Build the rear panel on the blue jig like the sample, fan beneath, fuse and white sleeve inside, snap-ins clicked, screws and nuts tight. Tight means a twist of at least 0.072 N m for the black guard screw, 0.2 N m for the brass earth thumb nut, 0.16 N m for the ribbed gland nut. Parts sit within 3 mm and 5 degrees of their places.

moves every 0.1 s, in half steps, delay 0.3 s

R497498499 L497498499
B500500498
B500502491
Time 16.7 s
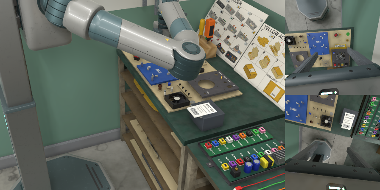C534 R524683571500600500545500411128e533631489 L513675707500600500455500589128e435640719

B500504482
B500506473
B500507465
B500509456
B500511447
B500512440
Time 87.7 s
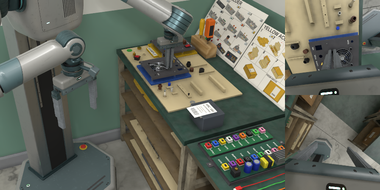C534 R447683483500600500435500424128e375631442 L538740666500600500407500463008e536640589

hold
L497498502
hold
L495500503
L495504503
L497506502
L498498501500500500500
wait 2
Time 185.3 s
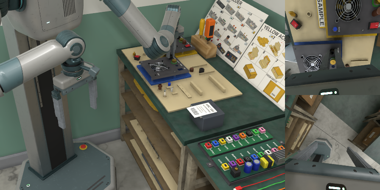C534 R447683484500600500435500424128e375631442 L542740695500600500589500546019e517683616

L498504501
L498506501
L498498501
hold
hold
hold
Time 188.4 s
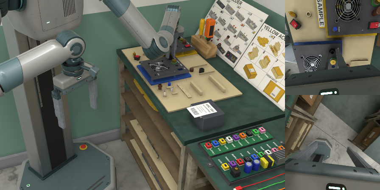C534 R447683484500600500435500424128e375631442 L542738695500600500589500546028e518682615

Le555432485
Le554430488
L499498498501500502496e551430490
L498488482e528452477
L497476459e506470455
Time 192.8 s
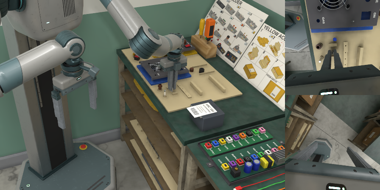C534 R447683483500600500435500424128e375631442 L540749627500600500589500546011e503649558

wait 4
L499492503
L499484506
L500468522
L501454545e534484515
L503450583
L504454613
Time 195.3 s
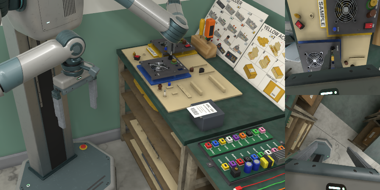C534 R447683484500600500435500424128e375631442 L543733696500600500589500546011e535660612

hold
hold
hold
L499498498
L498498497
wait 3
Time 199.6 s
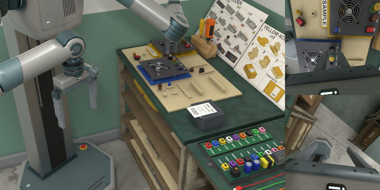C534 R447683484500600500435500424128e375631442 L544733695500600500579500561039e537656611

L556514472500398500500
L554514473500398500500
L553514472500398500500
L553514472500396500500
L555516470500396500500e514462500
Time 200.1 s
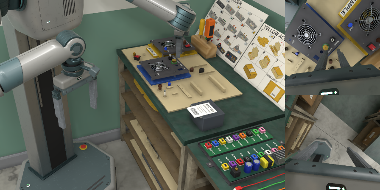C534 R447683484500600500435500424128e375631442 L556735689500600500517500599039e543643609

L554516473500396500500e514462503
L556514472502398499500e513468505
L554514473502398499500e509474503
L555514470501398497500e508480504
L553514472499396498500
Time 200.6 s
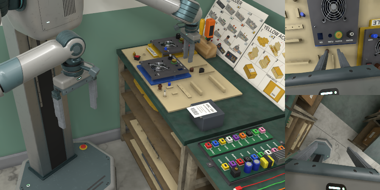C534 R447683484500600500435500424128e375631442 L568739683499600500443500582039e546635610

L551512473499396498500
L547512476500398500500
L538510482500410500500
L529508485500424500500
L518504491499446498500
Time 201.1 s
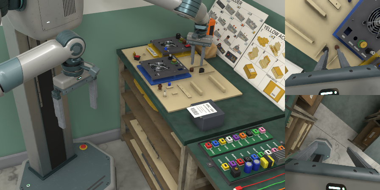C534 R447683484500600500435500424128e375631442 L580742676500600500402500520039e548631611

L512502492501464497500e503498505
L505500497501480497500
L502498499
L497498499500498500500
hold
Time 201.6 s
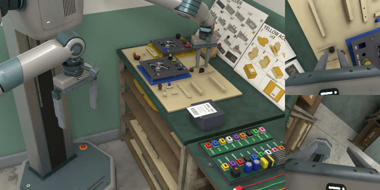C534 R447683484500600500435500424128e375631442 L584744674500600500402500479039e548631612

hold
L500506500
L502512499
L502520499
L499520498
L497514499
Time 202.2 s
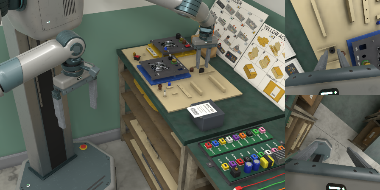C534 R447683484500600500435500424128e375631442 L585745674500600500402500479039e548632613

hold
hold
L498498501
L498498501500500500485
hold
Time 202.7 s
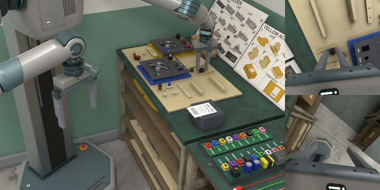C534 R447683484500600500435500424128e375631442 L585748674500600500402500479039e547634613

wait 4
L498486501
L498474501500498500500
L494464502500484500500
L488462503500466500500
L475464510500440500500e508464494
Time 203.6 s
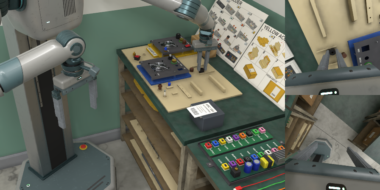C534 R447683484500600500435500424128e375631442 L585747674500600500402500478027e548633613

L462468518500422500500
L452472525500408500500
L447476528500404500500
L446480527500404500500
L446482527500404500500e509470513
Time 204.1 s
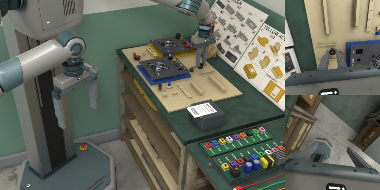C534 R447683484500600500435500424128e375631442 L581740676500600500416500445027e549626612

L446482527500404500500
L444480528500404500500
L444480528498404501500
L444480528500404500500
L444482528500404500500
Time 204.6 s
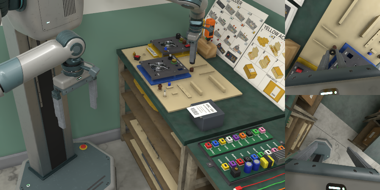C534 R447683484500600500435500424128e375631442 L569736682500600500474500403027e551619615

L445482525500404500500
L446482527498404501500
L446480527498404501500e508464538
L444482528501404502500e508462540
L444482528501404502500e507462539
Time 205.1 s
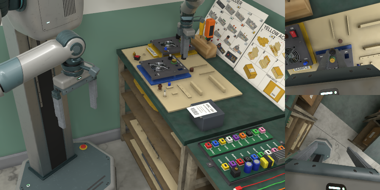C534 R447683484500600500435500424128e375631442 L558732688501600500545500411027e553613621

L447484526500406500500e505470540
L452486522500408500500
L462498518500418500500
L472508512500430500500
L484512508500450500500
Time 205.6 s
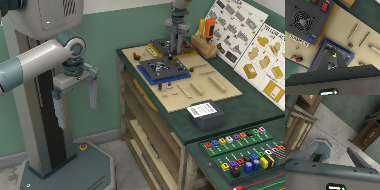C534 R447683484500600500435500424128e375631442 L547729693500600500593500462027e555606631

L492508503500466500500
hold
L499500498500492500500
hold
hold
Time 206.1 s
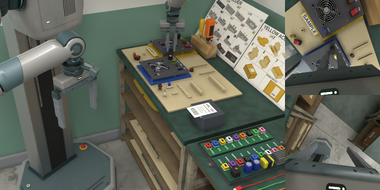C534 R447683484500600500435500424128e375631442 L542730696500600500600500505027e555605636

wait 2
L498500501
L497502502
L496506501
L496508501
L497510499
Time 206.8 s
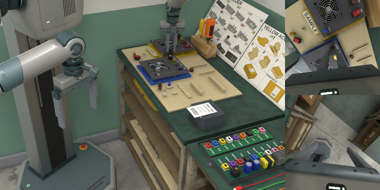C534 R447683484500600500435500424128e375631442 L542731695500600500600500507027e555605636

L498512501
L498512501
L498512501
L497510499
L497508499
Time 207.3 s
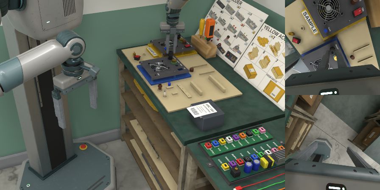C534 R447683484500600500435500424128e375631442 L542734696500600500600500507027e555607637

L497506499
L498504501
L498504501
L497498499
hold
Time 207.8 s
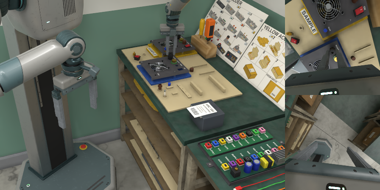C534 R447683484500600500435500424128e375631442 L542736695500600500600500507027e555609637

hold
hold
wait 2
L498498501500546500500
L498498501500592500500
L498498501500630500500
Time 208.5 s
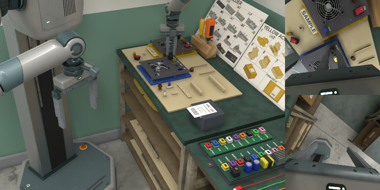C534 R447683484500600500435500424128e375631442 L542736695500600500600500507027e555609637

L498498501500638500500
L498498501500640500500
L498498501500638500500
L498498501500638500500
L498498501500638500500
